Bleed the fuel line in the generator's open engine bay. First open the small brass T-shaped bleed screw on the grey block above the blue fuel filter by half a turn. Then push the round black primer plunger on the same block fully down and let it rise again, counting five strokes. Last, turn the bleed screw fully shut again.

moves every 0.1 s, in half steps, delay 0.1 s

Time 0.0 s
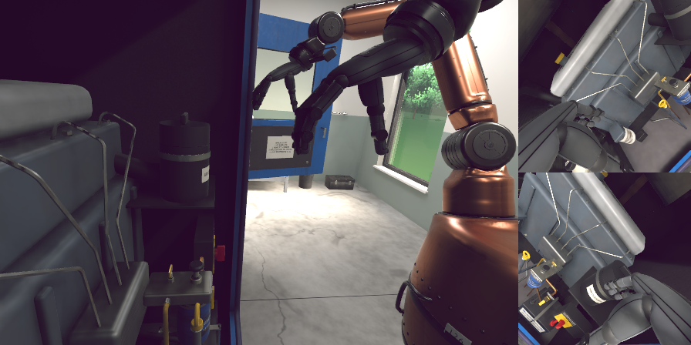C517 R512509425500600500401500486081t513490603i518589604m503590605r489590602e611451440 L525512328500600500599500512081t513510603i518411604m503411605r489410602e621449305

hold
Rm500499500
Ri498500500m500484499r500491501
Ri496500500m500463488r500464495
Ri496500500m501453468r502446473
Ri497500500m502464463r502457456
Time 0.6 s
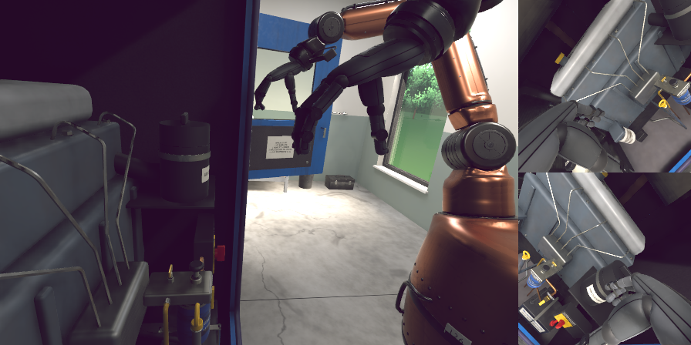C517 R512509425500600500401500486073t513490603i515589604m503562599r489566601e611451440 L525512328500600500599500512081t513510603i518411604m503411605r489410602e621449305

Rm501484473r502480460
Rm501496488
Rm500499494
Rt500501500i500499500m500500496r500500498
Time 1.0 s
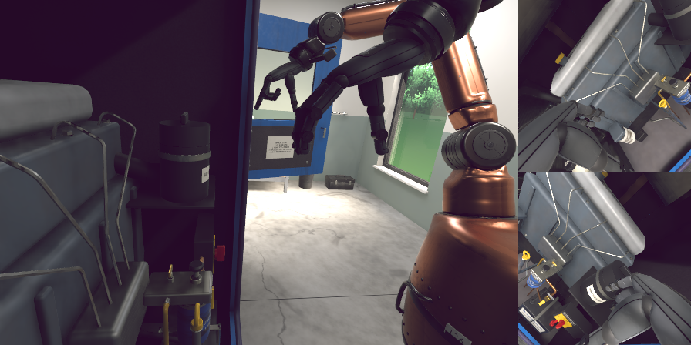C517 R512509425500600500401500486061t513490603i513589604m505537566r491534557e611451440 L525512328500600500599500512081t513510603i518411604m503411605r489410602e621449305

R497508493500504500500t500512501i500489501m500500497r500500499
R488522484498512502500t500514501i500486501
R480540473496520501500t500514501i500485501
R471552465496526501500t500512500i500487500
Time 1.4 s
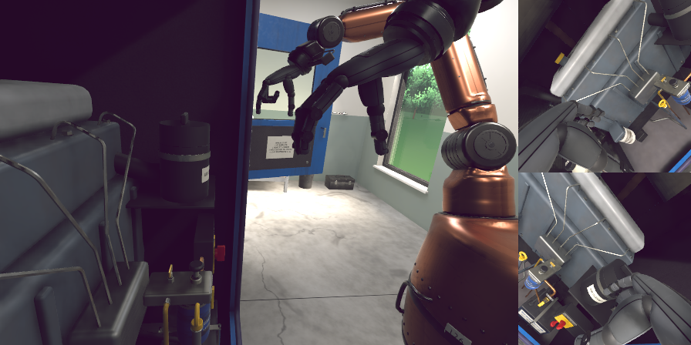C517 R510512422499600499400499492043t513501604i513577605m505537562r491534556e610451440 L525512328500600500599500512081t513510603i518411604m503411605r489410602e621449305

R465560461496530501500t500513500i500487500
R460564456494534501500t500513500i500489500
R456564453493536503500t500505500i500495500
R454564453493536503500t501518496i502482496m500500498r500500498
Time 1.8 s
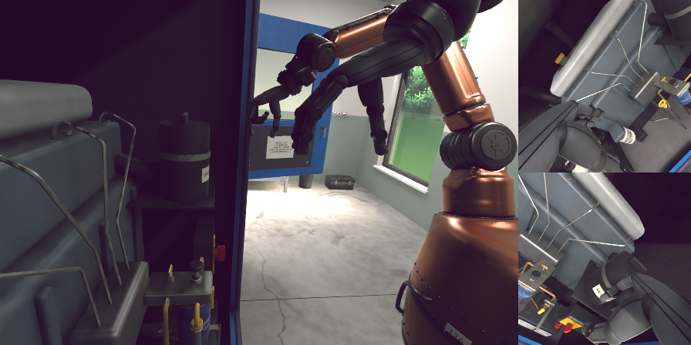C517 R502525413498600495401499515021t513515605i513562605m505537562r491534556e600454436 L525512328500600500599500512081t513510603i518411604m503411605r489410602e621449305

R452564455493538503500t500503500i500498500m501500500r500500499
R450564456493538503500t500509498i500491498m500500499
R449562458493536503500t499495501i498507501m500500501r500500501
R449564458493536503500i499505501
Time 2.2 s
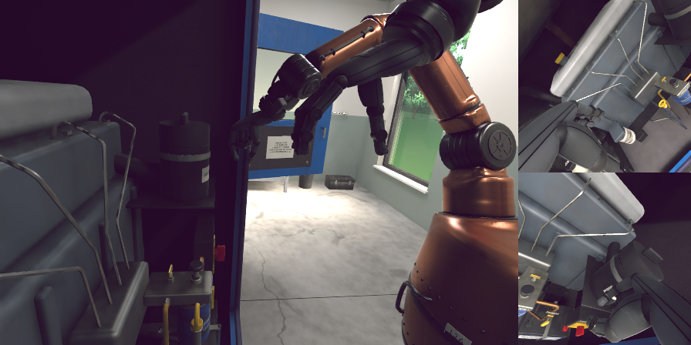C517 R492539403495600492409499541008t513524603i513553604m505537561r491534555e585460425 L525512328500600500599500512081t513510603i518411604m503411605r489410602e621449305

R449564458493536503500 L502498500
R449564458493536503500
R449564462493536503500
R451566465493536503500
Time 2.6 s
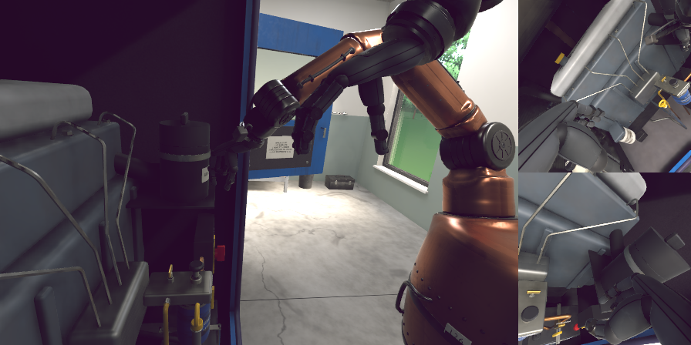C517 R481553394491599489423500563016t512520604i513559605m505537562r491534556e571471412 L525512328500600500599500512081t513510603i518411604m503411605r489410602e621449305

R450568467494536501500
R452570469494534501500
R457570474495532503500
R464564481495530503500
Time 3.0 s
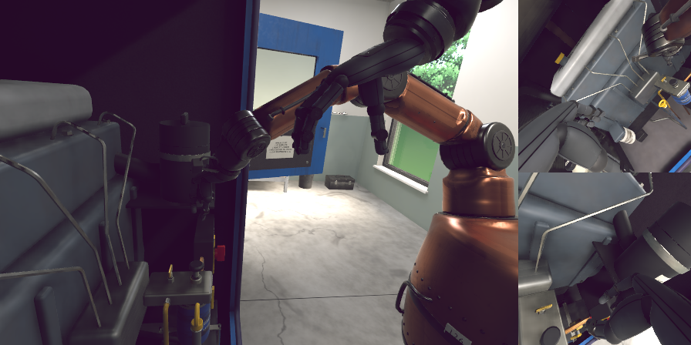C517 R470568387487598487442503581016t512519604i513559605m505537562r491534556e560491400 L525512328500600500599500512081t513510603i518411604m503411605r489410602e621449305

R475554488495524503500
R484542496496518501500
R490524499498512502500
R496508499
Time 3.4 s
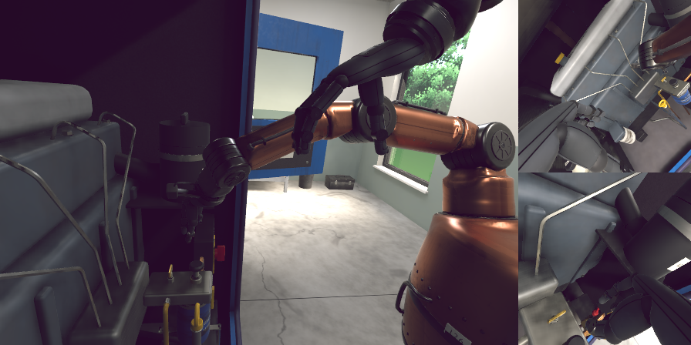C517 R466579385484598486456505590016t512519604i513559605m505537562r491534556e556510393 L525512328500600500599500512081t513510603i518411604m503411605r489410602e621449305

hold
hold
hold
hold
R499522482497500504500
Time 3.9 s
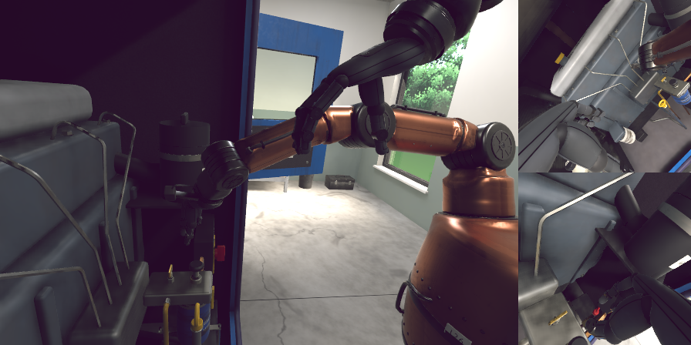C517 R465579385483598487457505590016t512519604i513559605m505537562r491534556e556513393 L525512328500600500599500512081t513510603i518411604m503411605r489410602e621449305

R497544465497500508500
R498554457497500510500
R498552461497500510500
R497546477497500508500
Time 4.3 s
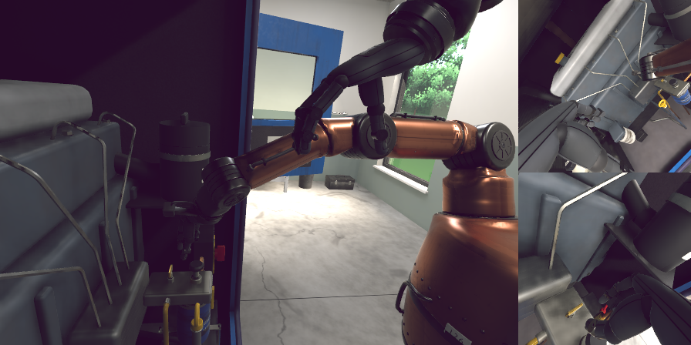C517 R465587378479597485457505590016t512519604i513559605m505537562r491534556e556519389 L525512328500600500599500512081t513510603i518411604m503411605r489410602e621449305

R499540492497500506500
R492524499495500509500
R482508499494498511500
R480500499497488508500
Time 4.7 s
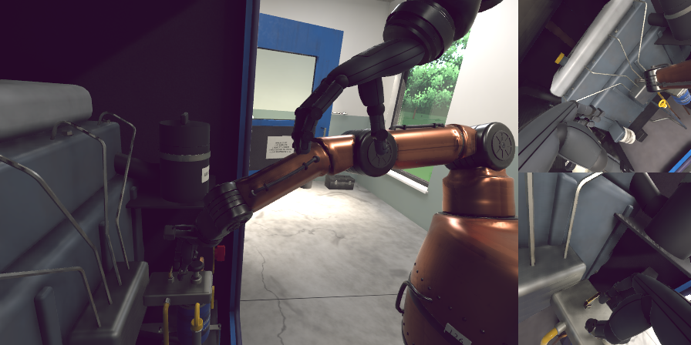C517 R464595375473595482456505590016t512519604i513559605m505537562r491534556e556526387 L525512328500600500599500512081t513510603i518411604m503411605r489410602e621449305

R476498497501474504500
R471498492506466501500
R472498484506464501500i500504501
R477498478504470501500i501505501
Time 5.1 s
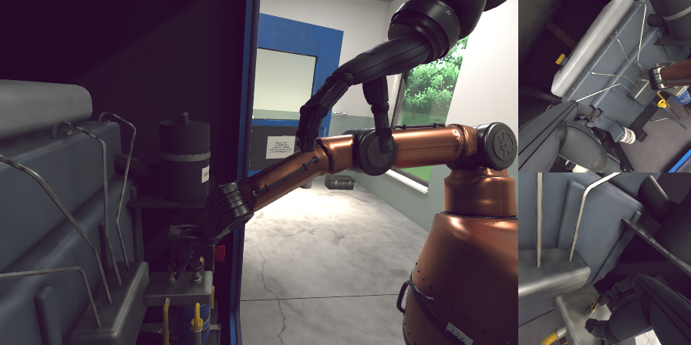C517 R461596376474594480445503583015t512519604i512556605m505537562r491534556e556527389 L526512329499600500599501512081t513510603i518411604m503411605r489410602e621449305

R487496476502480500500i501502500 L496502497
R497492481500496502500i502497500
R501482494495510505500i500498500 L504498501
R500476500493518507500i500498500
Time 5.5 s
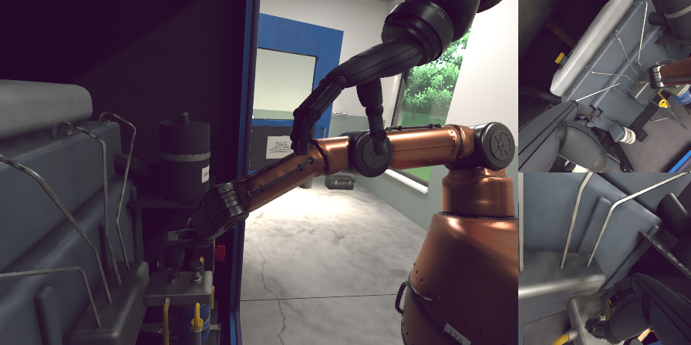C517 R458595372477595478434501575018t512519604i513562606m505537562r491534556e556527389 L525513328500600500599500513081t513510603i518411604m503411605r489410602e621449305

R500480502493520505500 L500500502
R504486515493526503500
R508492527494530501500
R509494523496522499500
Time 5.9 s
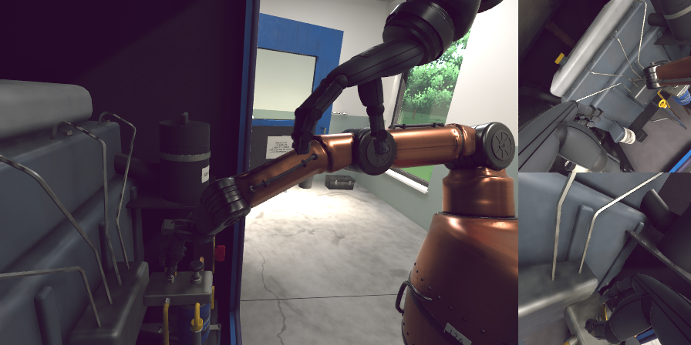C517 R458591373470593478447503585017t512519604i513560606m505537562r491534556e556525388 L525513328500600500599500512081t513510603i518411604m503411605r489410602e621449305

hold
hold
hold
R500512498500502502500 L502498500
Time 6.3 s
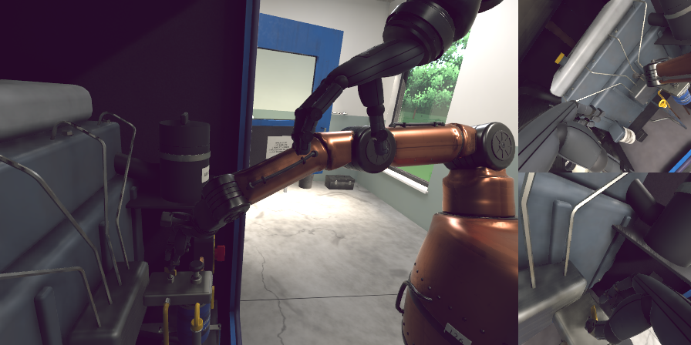C517 R459590376468592479455505589017t512519604i513560606m505537562r491534556e556524388 L525512328500600500599500512081t513510603i518411604m503411605r489410602e621449305

R502524498497502504500
R502526498497502504500
R502520498497502504500
R502512498
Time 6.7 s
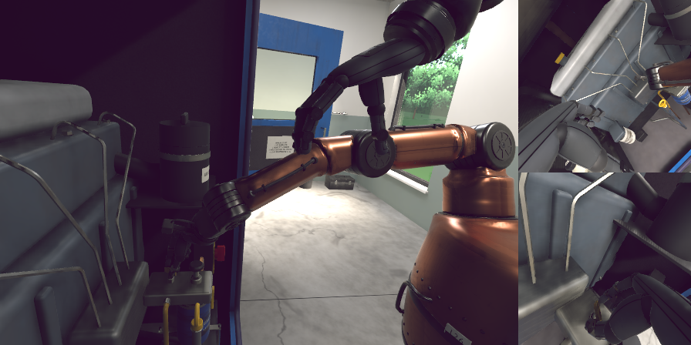C517 R459594376466591478456505590017t512519604i513560606m505537562r491534556e556527388 L525512328500600500599500512081t513510603i518411604m503411605r489410602e621449305

hold
hold
Rt501505501i500494500
Rt501503500i500495500
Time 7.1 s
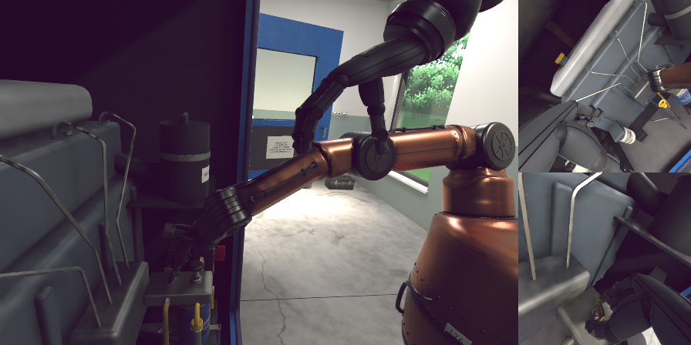C517 R460596376465591478457505590017t512519604i513560606m505537562r491534556e556527388 L525512328500600500599500512081t513510603i518411604m503411605r489410602e621449305

Rt501504499i501494498m500500499r500500499 L500500500
Rt501507498i501491497m500500497r500500497
Rt500508498i501489497
Rt500508498i501489498m500500497
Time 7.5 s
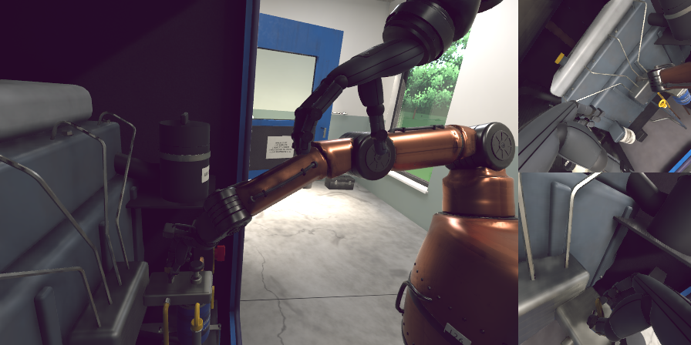C517 R460596376465591478457505590008t513526603i513556605m505537560r491534554e556527388 L525512328500600500599500512081t513510603i518411604m503411605r489410602e621449305

Rt500506499i501490498m500500497r500500498
R501498496t500505499i501490497r500500498
R501498496500498498500i501490497m500500497r500500498
R501498496505486495500t500504499i502489497r500500498
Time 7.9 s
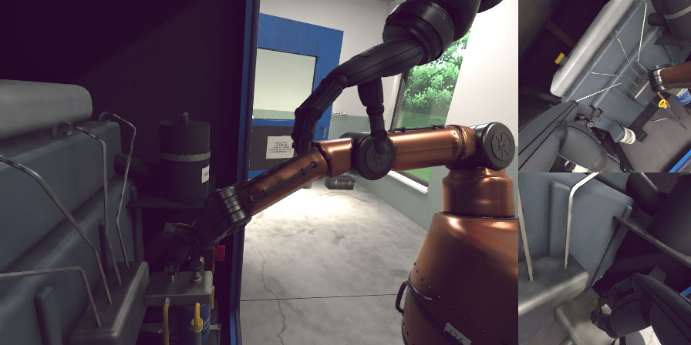C517 R460596376465591478457505590001t513531602i513553605m505537557r491534551e556527388 L525512328500600500599500512081t513510603i518411604m503411605r489410602e621449305

R499498496510474489500t500504499m500500498r500501498
R499498496512468488500m500500498r500501498
R499498494512466488500t499505498r500501498
R499498494514464490500m500501498r500501498
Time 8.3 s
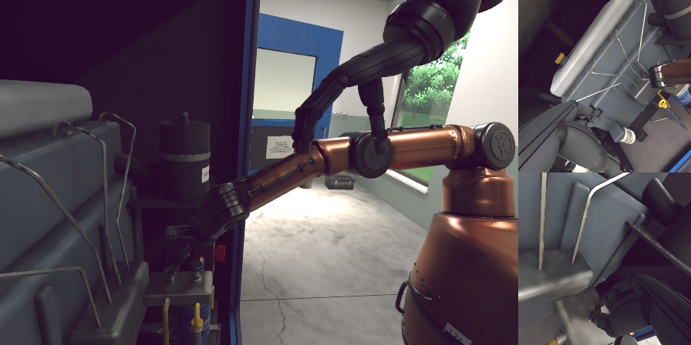C517 R460596377476595480442502581002t515531603i513553605m506537554r491535549e556527389 L525512328500600500599500512081t513510603i518411604m503411605r489410602e621449305

R499498494514464490500t497505498
R497498493512464490500t497506498i502488497r500501499
R497498493512462490500
R497498493511462492500
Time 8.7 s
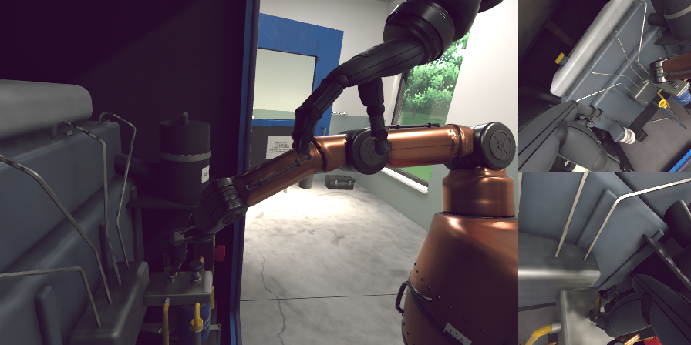C517 R460596377488598485424500565002t517531603i513553605m506538553r491536547e555527391 L525512328500600500599500512081t513510603i518411604m503411605r489410602e621449305

R497498493511462494500
R497498492511462494500
R499498492509462493500
R499498492507462493500
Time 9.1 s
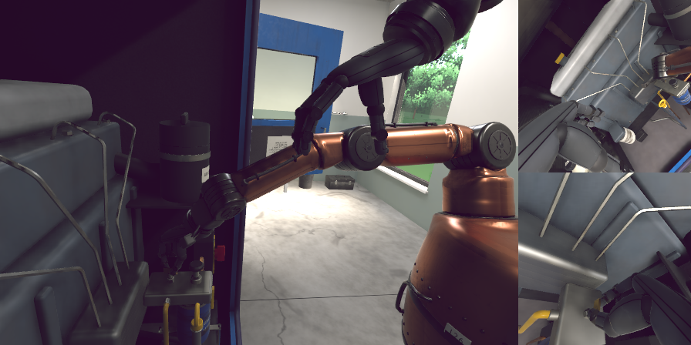C517 R459596377496600492410500543002t518530603i513552605m506538553r491536547e555526394 L525512328500600500599500512081t513510603i518411604m503411605r489410602e621449305

R499498492507460495500
R499498492507460497500
R499498492505460497500
R499498492505460497500
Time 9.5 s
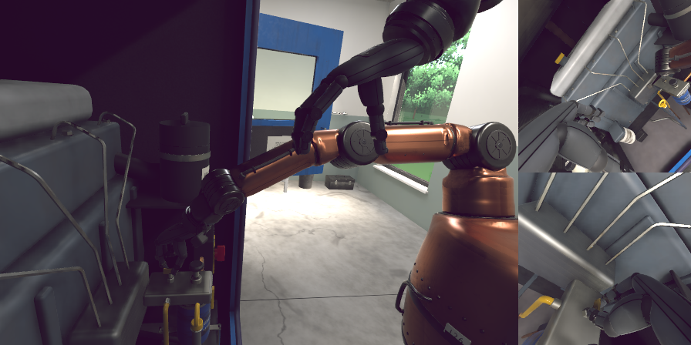C517 R459596377501600497402501517002t518530603i513552605m506538553r491536547e554525398 L525512328500600500599500512081t513510603i518411604m503411605r489410602e621449305

R501498492502460498500
R503500492502460498500t496508497i502489496
R503500492502458500500
R503500490502458502500
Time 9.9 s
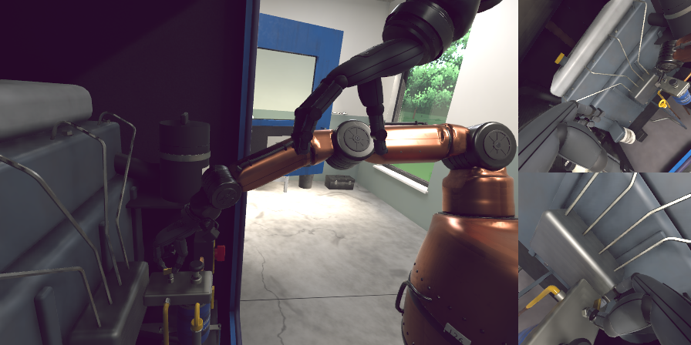C517 R459596377502600500401502490002t518530603i513551605m506538553r491536547e553526403 L525512328500600500599500512081t513510603i518411604m503411605r489410602e621449305

R503498490503460505500
R505498491505462505500
R505500491505462505500
R505500491507460507500
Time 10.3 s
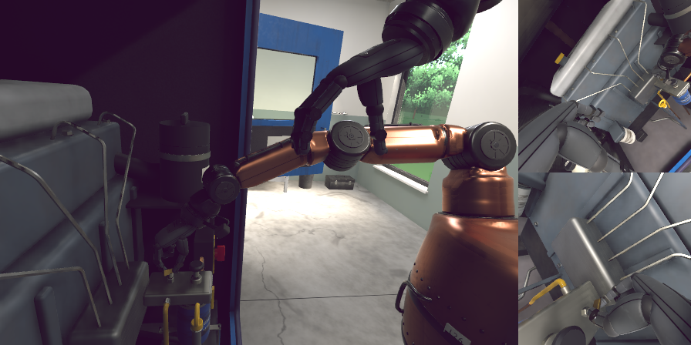C517 R459596378498600504407500463002t519531603i513552605m506538553r491536547e553527407 L525512328500600500599500512081t513510603i518411604m503411605r489410602e621449305

R507500493509460507500
R507500493511462508500
R507500493511462508500
R509500493511462508500
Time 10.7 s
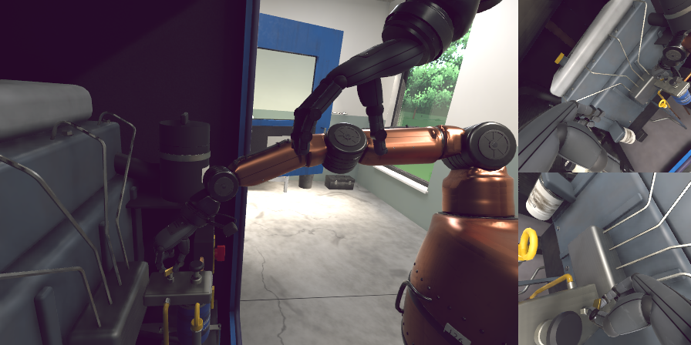C517 R459596378490599509420498440001t519531603i513552605m506538553r491536547e553529410 L525512328500600500599500512081t513510603i518411604m503411605r489410602e621449305

R509502493513462510500
R509502495513464510500
R509502495513464510500
R507502495512464512500
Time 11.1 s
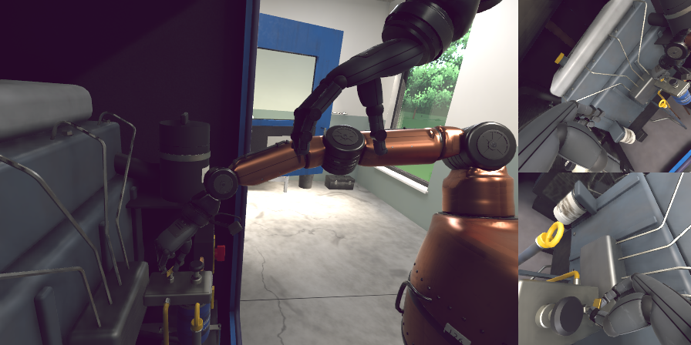C517 R459596378480597514437499422000t519532602i513552605m506538553r491536547e553530412 L525513328500600500599500512081t513510603i518411604m503411605r489410602e621449305

R508504497512464512500
R508504497512464512500
R507504497512462512500
R506504499512462512500
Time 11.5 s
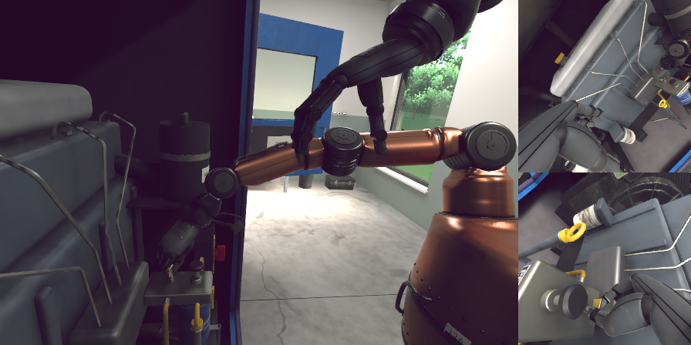C517 R459596377467593516459501409000t519532602i513551605m506538553r491536547e553532414 L525512328500600500599500512081t513510603i518411604m503411605r489410602e621449305

R508504501514464514500
R506506501514464514500
R508506501512466514500
R508508499510468512500
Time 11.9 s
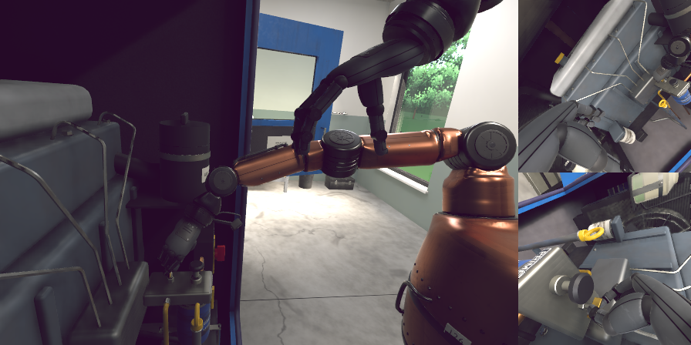C517 R459595377454588514481506402000t522532602i513551605m506538553r491536547e553533415 L525512328500600500599500512081t513510603i518411604m503411605r489410602e621449305

R508510499509472509500
R508510499507482505500
hold
hold
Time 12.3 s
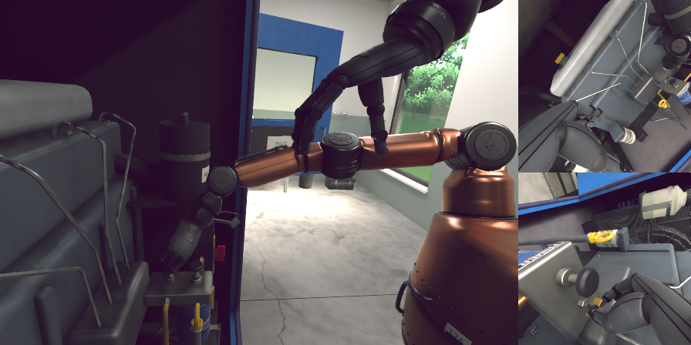C517 R459595377447584512494510401000t524533601i513554605m506538553r491536547e553534416 L525512328500600500599500512081t513510603i518411604m503411605r489410602e621449305

R508508501500496500500
hold
hold
R506504501499506494500t492504500
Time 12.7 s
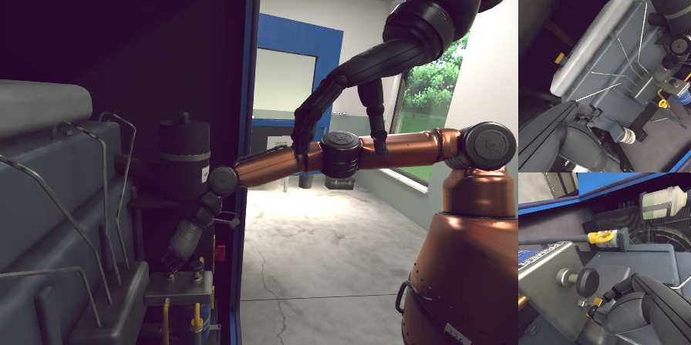C517 R459595377447584512494510401000t524533602i513554605m506538553r491536547e553534416 L525513328500600500599500512081t513510603i518411604m503411605r489410602e621449305

R506500501496514489500t492500501i502491498m500500502r500499502
R504486499496514489500t493492502i501499499m500499503r500498505
R506468499495508491500t492487502i500505500m500499508r500499505
R512456502492508485500t491486502i500506500m500499505r500499505
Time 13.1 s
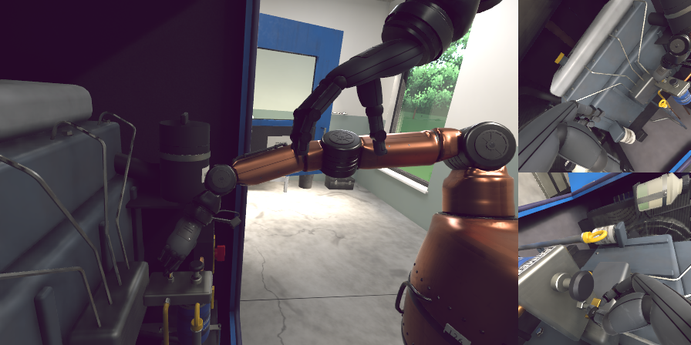C517 R459594377454587514485508401004t521529603i513555605m506537555r491534550e553533415 L525513328500600500599500512081t513510603i518411604m503411605r489410602e621449305

R519458509489512476500t491490501r500500504
R527470510486516470500t496496500i500502500m500500502e502486514
R534478517487518468500m500500503r500500502
R540486520485518467500t500501500
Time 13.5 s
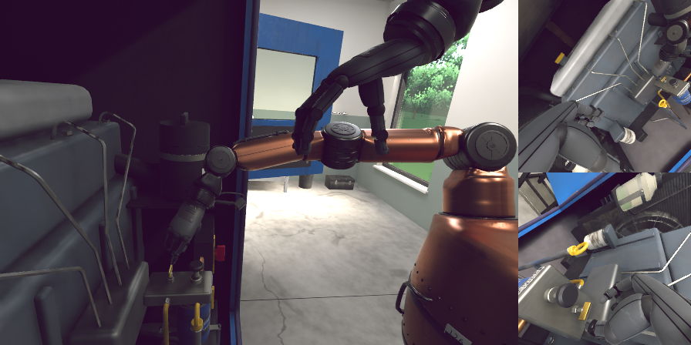C517 R464587379471595510477503403018t512518604i513560605m506536560r491534555e553528417 L525513328500600500599500512081t513510603i518411604m503411605r489410602e621449305

R541490522484518469500
R540502518486518470500
R532512515488516472500
R519520507492510483500
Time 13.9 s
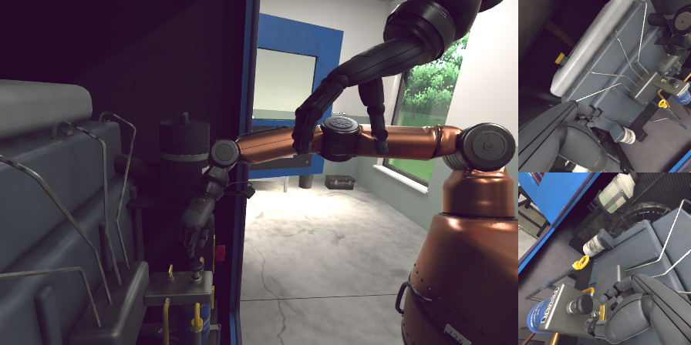C517 R473586383495600502464500407017t512519604i513560605m506536562r491534556e554526425 L525512328500600500599500512081t513510603i518411604m503411605r489410602e621449305

R508526501
R502534500
R500542500
R500548500
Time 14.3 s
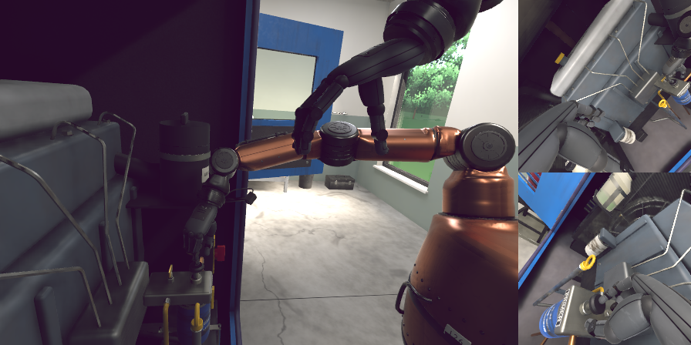C517 R475591383500600500462500408016t512519604i513559605m506536562r491534556e554529425 L525512328500600500599500512081t513510603i518411604m503411605r489410602e621449305

R500552502
R502540502
R503534507
Ri499504502
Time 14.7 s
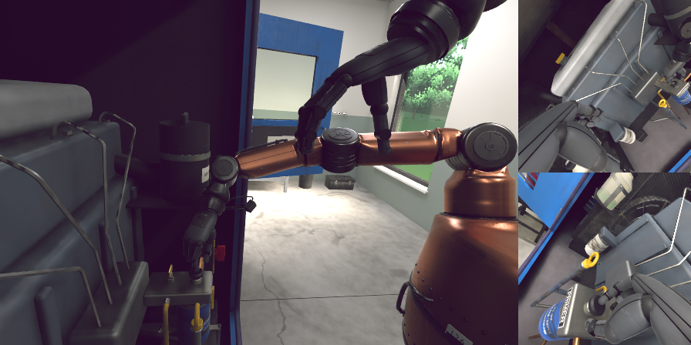C517 R475595382498600498461498408015t512519604i513557604m506536562r491534556e554533423 L526512328500600500599500512081t513510603i518411604m503411605r489410602e621449305

Ri499505502
R503530507
R501514506i499506502
R501494506i499506503
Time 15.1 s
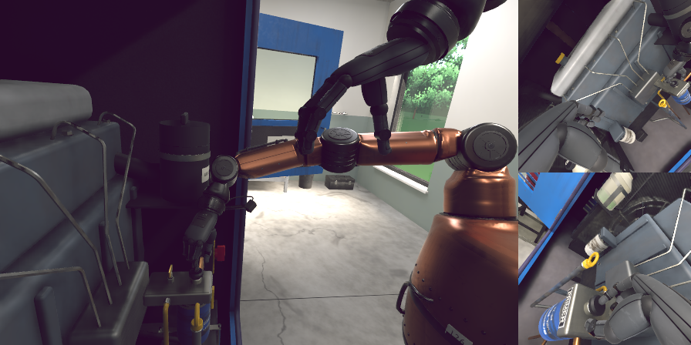C517 R475595382499600498462497408016t512519604i513558604m506536562r491534556e554533423 L526512328500600500599500512081t513510603i518411604m503411605r489410602e621449305

R499472504
R502462502i499505501
R500474500
R498492500i500501499
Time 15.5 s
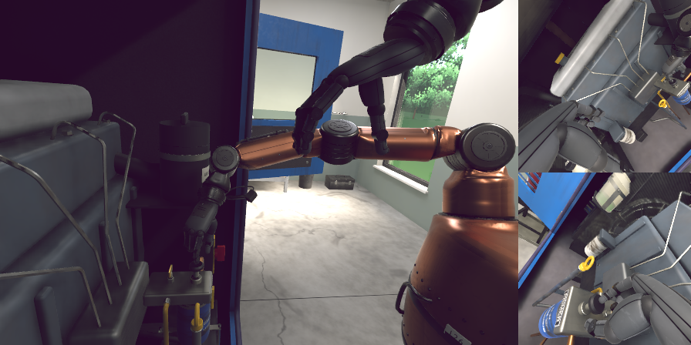C517 R475589383500600500462500408018t512519604i512562607m506536562r491534556e554528426 L525512328500600500599500512081t513510603i518411604m503411605r489410602e621449305

R500520500i500498499
R502544500i500497499
R500552500
R502554502i500498500
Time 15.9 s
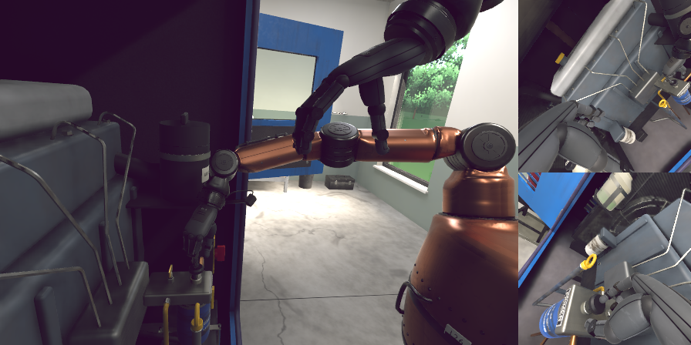C517 R475593383499600499462499408017t512519604i512561605m506536562r491534556e554530425 L525512328500600500599500512081t513510603i518411604m503411605r489410602e621449305

R502544502i501498500
R503534505
R503516507
R503494507i500501502
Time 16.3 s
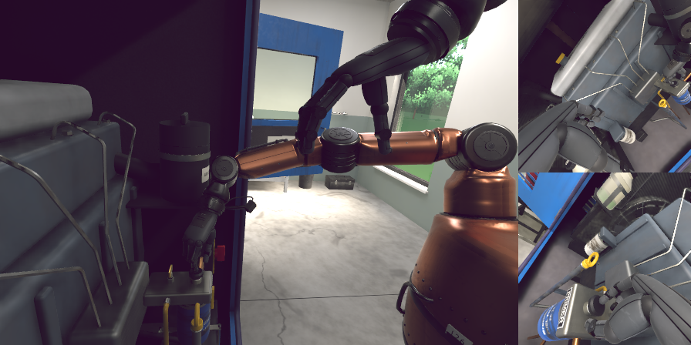C517 R474595382498600498461497408016t512519604i512559604m506536562r491534556e554533423 L526512328500600500599500512081t513510603i518411604m503411605r489410602e621449305

R503472505
R503462505i500500501
R503474505
R500492502
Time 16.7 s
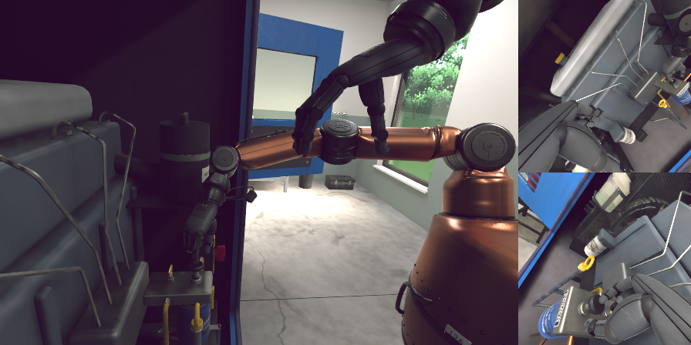C517 R475589383499600500462500408017t512519604i513560606m506536562r491534556e554528426 L525512328500600500599500512081t513510603i518411604m503411605r489410602e621449305

R500520500
R500542498
R500550498
R502554500i500501500
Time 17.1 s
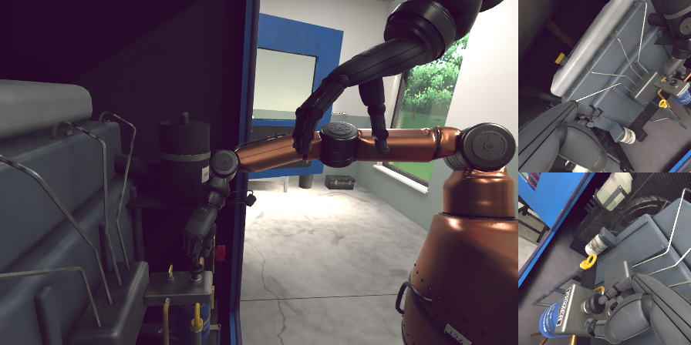C517 R475593383499600500462499408016t512519604i513558605m506536562r491534556e554529424 L525512328500600500599500512081t513510603i518411604m503411605r489410602e621449305

R502544502
R503534505i499504501
R503516507i499505501
R503494507i499506502
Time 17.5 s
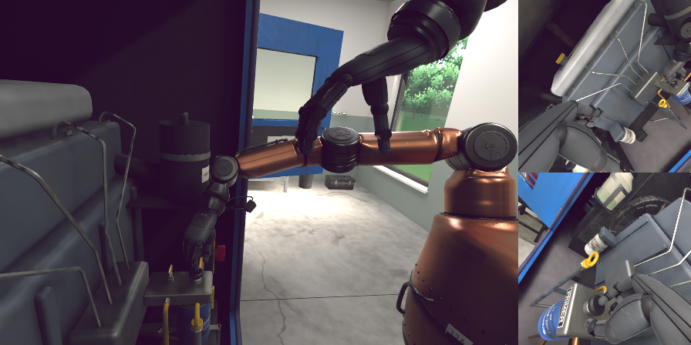C517 R474595382498600498461498408015t512519604i513556604m506536562r491534556e554533422 L526512328500600500599500512081t513510603i518411604m503411605r489410602e621449305

R503472505e500482516
R504462503i499505502
R502474502i500505501
R500492500i500501500
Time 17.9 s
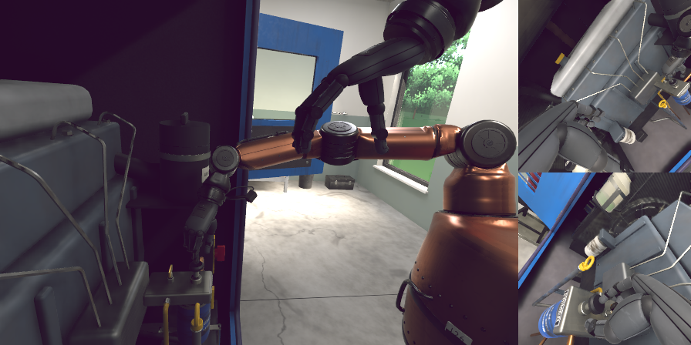C517 R475589383500600500462500408018t512519604i512562606m506536562r491534556e554529426 L525512328500600500599500512081t513510603i518411604m503411605r489410602e621448305

R500518500i500498499
R500542500i500497499
R500550500
R502554502
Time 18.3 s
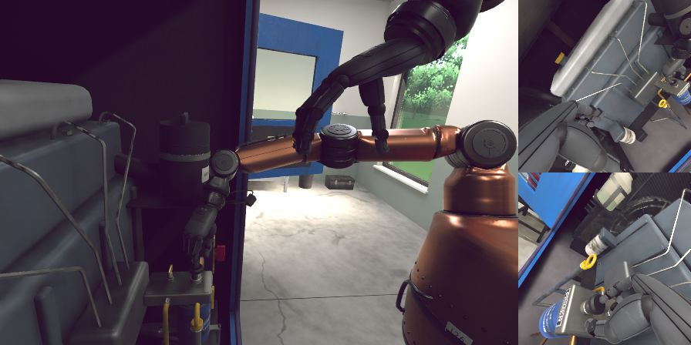C517 R475593383499600500462499408017t512519604i512560605m506536562r491534556e554530424 L525512328500600500599500512081t513510603i518411604m503411605r489410602e621448305

R501544504
R503532507
R503514507
R503494507i501501502
